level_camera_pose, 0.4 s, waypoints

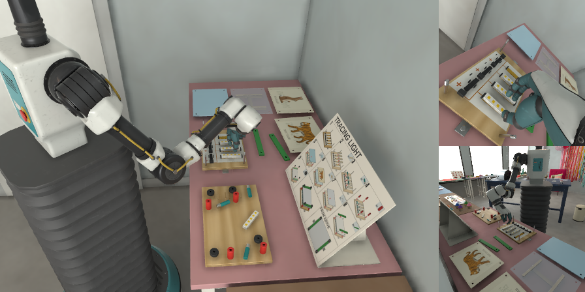R 61 834 1049, -1 100 2, -24 -2 97, 26, tips 15 26 124, 24 68 125, 6 67 125, -10 41 65, -21 39 59. Base. Camera 906, 0 62 78, 100 -1 0
R515708512499600502476498597026t500500500i500500500m500500500r500500500l500500500 B500500500

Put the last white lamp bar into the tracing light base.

R522708470498600501443498582026r500499501l500500501
